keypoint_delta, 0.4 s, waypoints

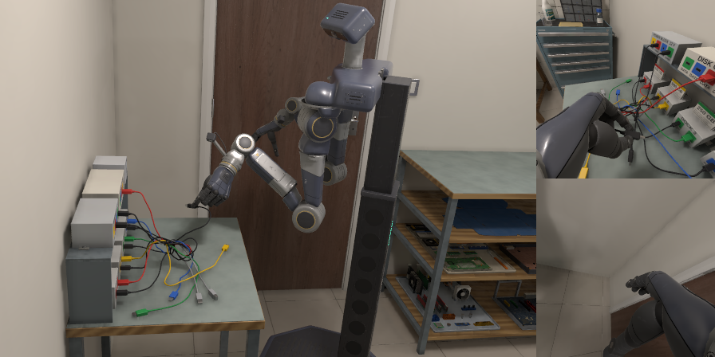R 34 700 2129, 0 100 0, -95 0 30, 96, tips 15 -12 123, 21 106 124, 4 106 125, -13 107 122, -28 104 102. L -169 675 1505, -64 76 -8, -13 0 99, 0, tips 10 -37 124, 18 -56 126, 7 -45 63, -11 -43 56, -22 -42 51. Base. Camera 834, 3 36 93, 100 -8 0

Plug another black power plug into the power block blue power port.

R500500500 L500445441499499499499499499t510489497i500512496m500500501r500500500l500500500
